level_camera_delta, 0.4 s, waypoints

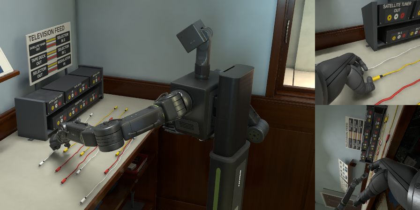R 105 829 1918, -48 -50 -72, -87 18 46, 81, tips 13 -11 103, 18 89 104, 4 90 105, -10 90 102, -23 87 86. L -399 856 1686, 17 84 52, 95 0 -30, 10, tips 14 -23 90, 14 -55 91, 5 -37 62, -8 -33 56, -18 -33 50. Base. Camera 892, 1 36 93, 100 -3 0

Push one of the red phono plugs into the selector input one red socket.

R500500500500500500500t500500500i500500500m499500500r500500500l500501500 L507528525500500500501t500500500i499500500m500500501r500501500l500501500 B500500500
